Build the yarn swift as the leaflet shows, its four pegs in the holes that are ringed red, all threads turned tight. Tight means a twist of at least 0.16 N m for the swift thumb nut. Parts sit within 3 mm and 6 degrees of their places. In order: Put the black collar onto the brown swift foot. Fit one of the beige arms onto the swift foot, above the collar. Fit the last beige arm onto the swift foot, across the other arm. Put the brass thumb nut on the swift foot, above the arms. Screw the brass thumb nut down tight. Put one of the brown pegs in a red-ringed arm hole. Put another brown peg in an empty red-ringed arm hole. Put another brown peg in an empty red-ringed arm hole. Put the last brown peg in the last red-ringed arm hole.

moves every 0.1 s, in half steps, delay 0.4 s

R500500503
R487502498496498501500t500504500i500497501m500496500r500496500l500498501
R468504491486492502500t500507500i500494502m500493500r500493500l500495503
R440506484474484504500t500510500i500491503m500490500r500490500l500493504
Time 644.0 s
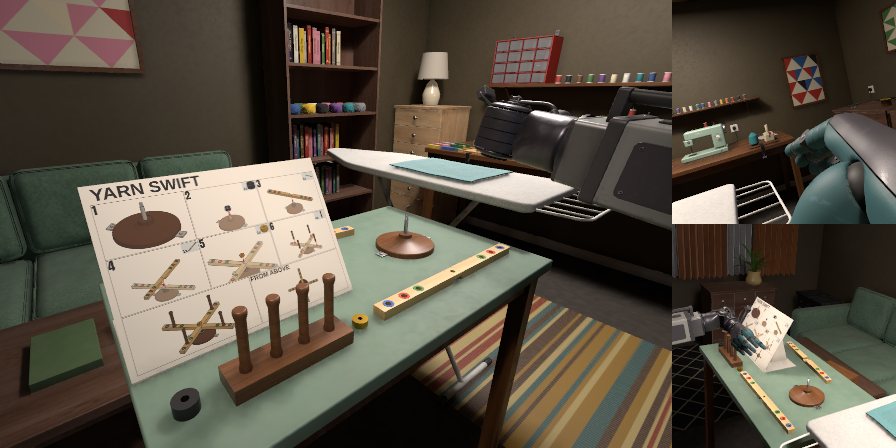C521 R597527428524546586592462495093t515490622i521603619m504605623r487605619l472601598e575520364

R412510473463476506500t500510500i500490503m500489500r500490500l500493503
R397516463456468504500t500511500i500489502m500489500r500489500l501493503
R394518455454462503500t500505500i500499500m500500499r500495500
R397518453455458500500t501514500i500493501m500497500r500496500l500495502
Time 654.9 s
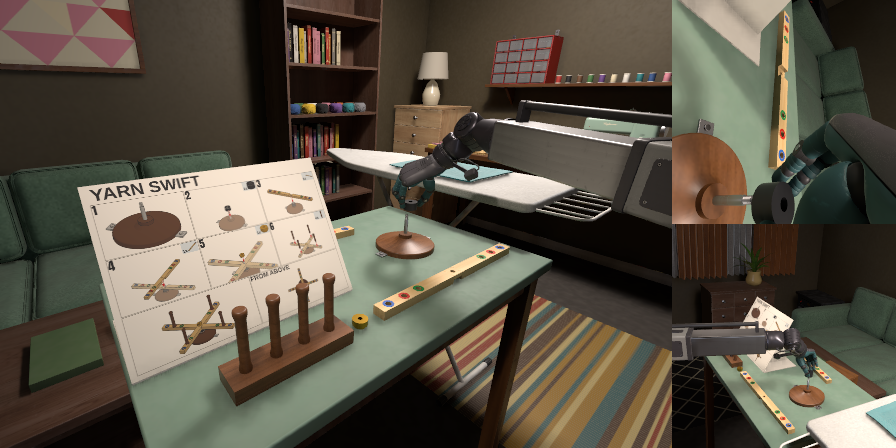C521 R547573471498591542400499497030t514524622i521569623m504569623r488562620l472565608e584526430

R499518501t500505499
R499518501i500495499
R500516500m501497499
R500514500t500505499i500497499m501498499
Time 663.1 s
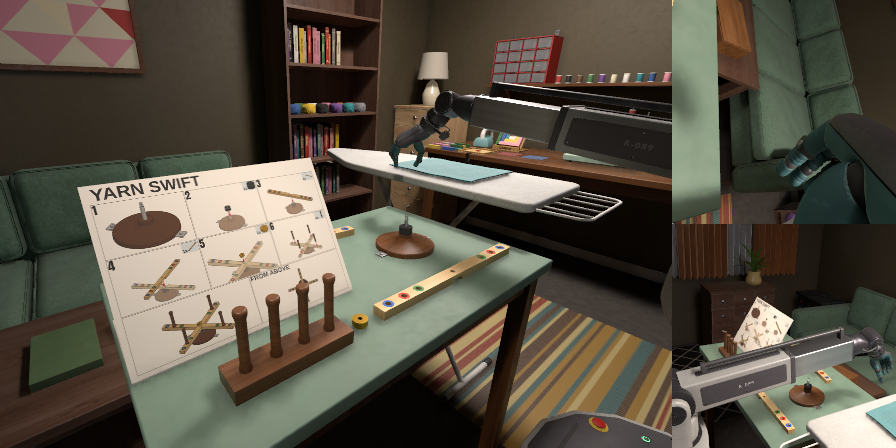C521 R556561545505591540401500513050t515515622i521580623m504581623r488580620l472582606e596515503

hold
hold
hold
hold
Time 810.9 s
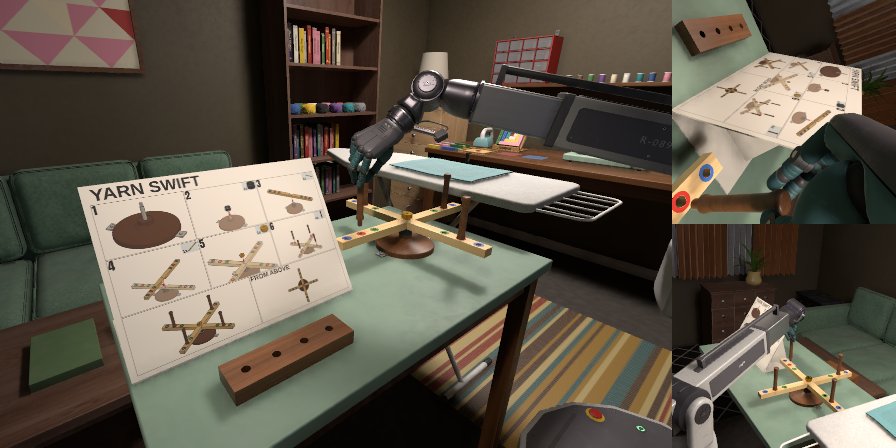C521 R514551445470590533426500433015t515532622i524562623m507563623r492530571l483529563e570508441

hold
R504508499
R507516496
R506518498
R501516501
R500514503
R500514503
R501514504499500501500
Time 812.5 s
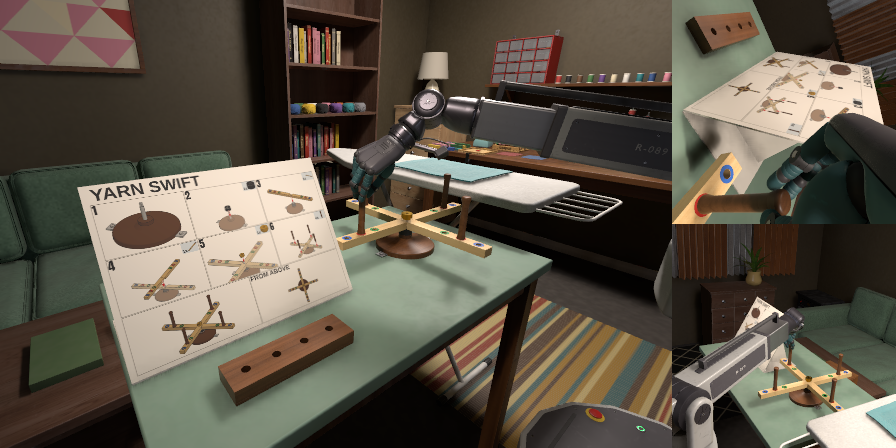C521 R515560445469590531426498433015t515532622i524562623m507563623r492530570l483529563e572516442

Rt500501500m500499500r500500499l500500501
Rt500499500i500501500m500501500r500500501l501500500
Rr500500501l501500500
Rt500499500i500502500m500501500r500500499
Rt500499500m500501500r500500499
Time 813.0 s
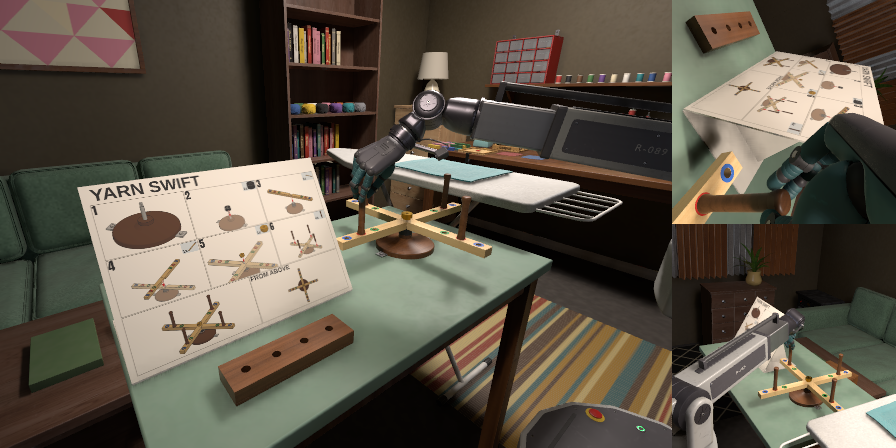C521 R515560445469590531426497433015t515532622i524562623m507563623r492530570l483529563e572516442

Rt500497500i500503500m500503500
Rt500494500i500507500m500506500r500500502l500501502
Rt500491500i500510500m500508500r499501503
Rt500489500i500512500m500510500r499500504l500502505
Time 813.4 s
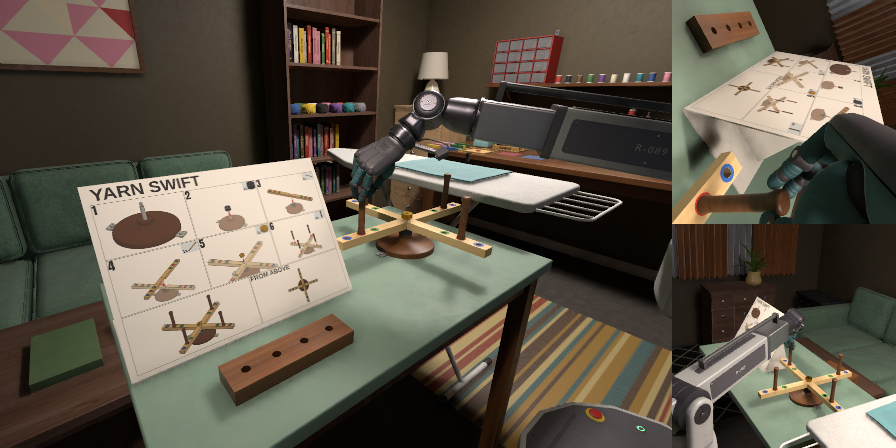C521 R515560445469590531426497433018t515531622i524563623m507565623r492530571l483529563e572516442

Rt500489500i500511499m500510499r499501503
Rt500488500i500511499m500511499r500501503l500502504
Rt500488500i500511499m500511500r500501502l500502504
Rt500488500i500511499m500511500r500500502l500501502
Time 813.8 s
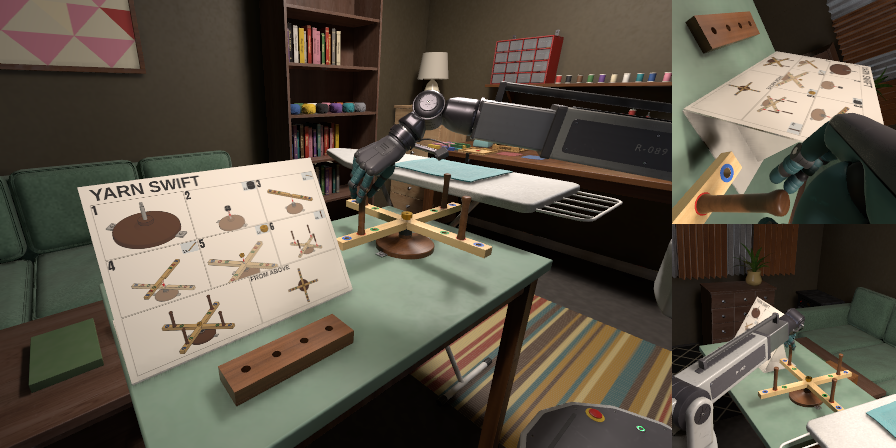C521 R515560445469590531426497433033t515524622i524571624m507572624r492530573l482530565e572516442

Rt500489500i500511499m500511500l500501502
Rt500489500i500510498m500511500
Rt500489500i500510498m500511500
Rt500489500i500510497m500511500
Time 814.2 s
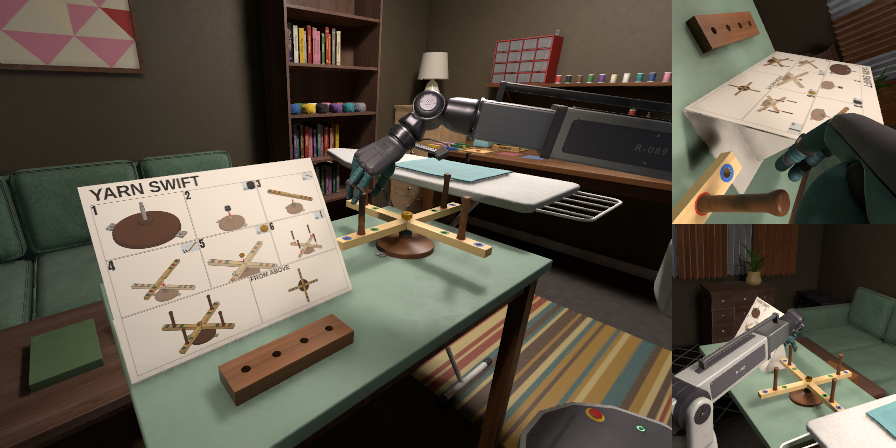C521 R515560445469590531426497433061t515509622i524586623m507586623r492531577l482532569e572516442

hold
hold
R500496503
R501478501
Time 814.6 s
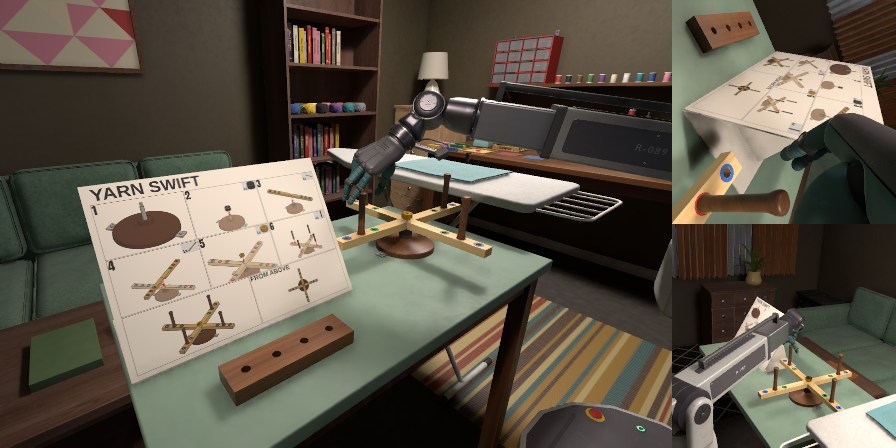C521 R515560445469590531426497433089t515495622i524598621m507599623r491531578l482532570e572516442

R504456502
R516430497
R533414492500500497500
R556406485499500496500
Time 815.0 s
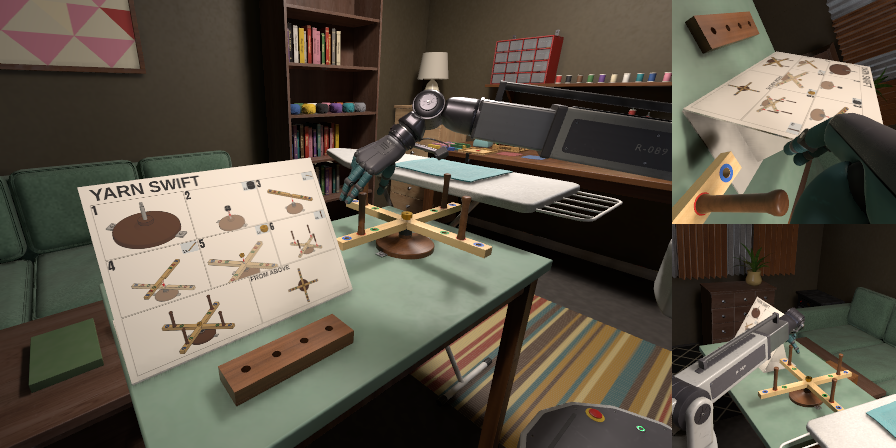C521 R515559445469590531426497433093t515490622i524604619m507605623r491531578l482532570e572516442

R573406480499500496500
R579414481499500496500
R572432482
R556464488497500497500
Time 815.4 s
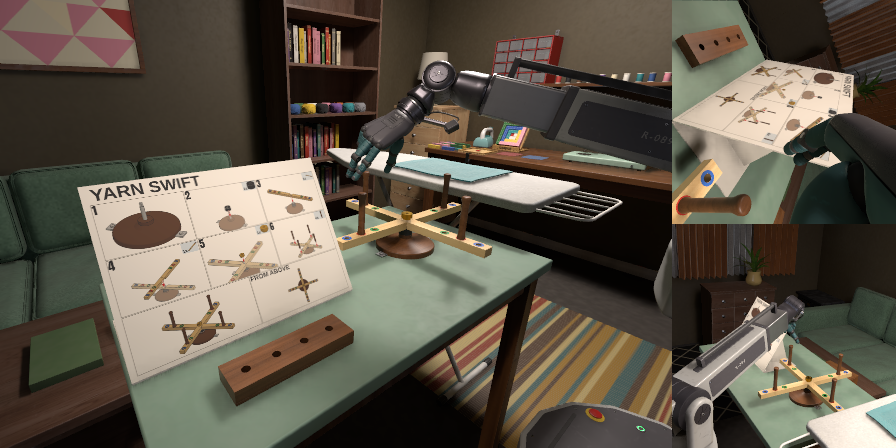C521 R520544444470590531426498433093t515490622i524604619m507605623r491531578l482532570e575505441

R539494492497500497500
R520506496
hold
hold
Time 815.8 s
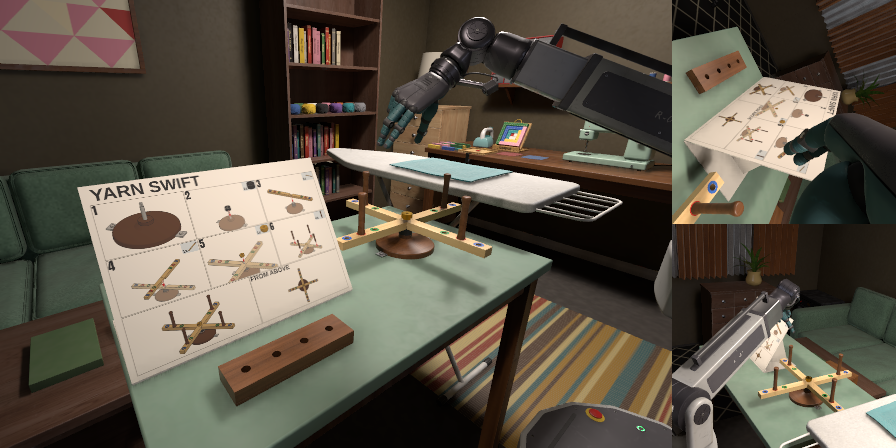C521 R535527439471591531426499433093t515490622i524604619m507605623r491531578l482532570e588490437

hold
R501500504
hold
hold
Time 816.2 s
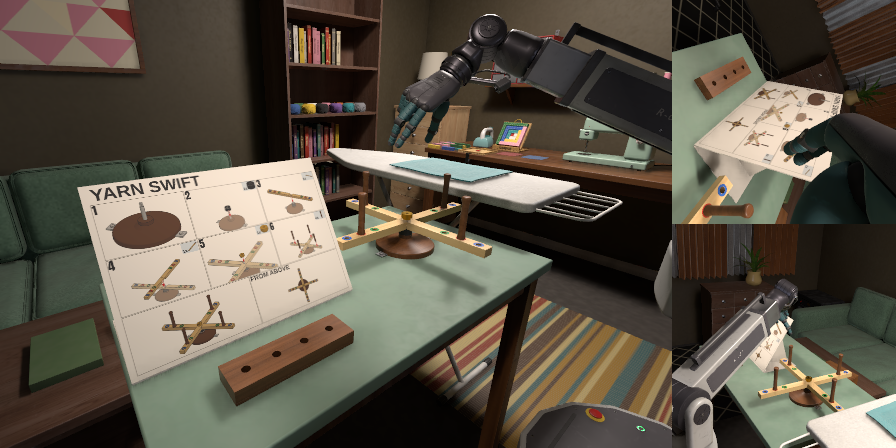C521 R539527438472591530426500433093t515490622i524604619m507605623r491531579l482532570e593489435

hold
hold
hold
hold
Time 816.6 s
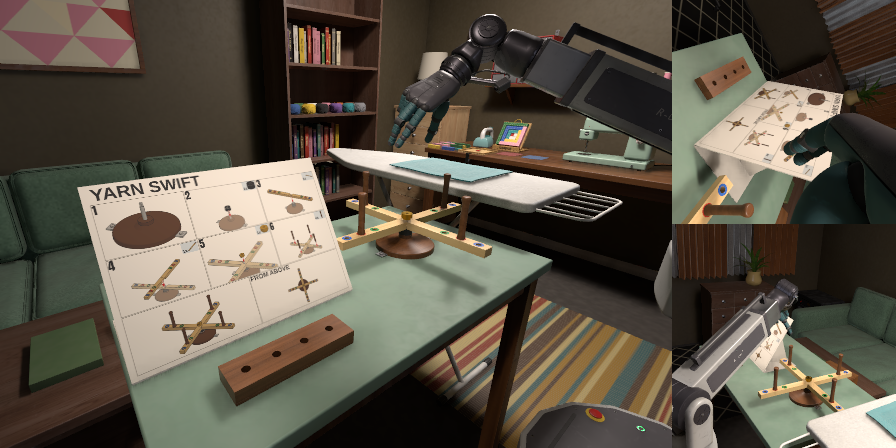C521 R539527438473591530426500433093t515490622i524604619m507605623r491531579l482532570e593489435

hold
hold
hold
hold
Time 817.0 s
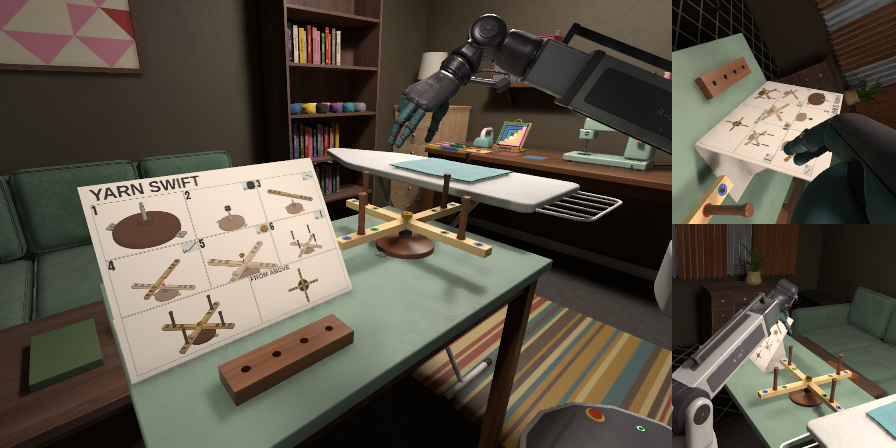C521 R539528438473591530426500433093t515490622i524604619m507605623r491531579l482532570e593489435

done
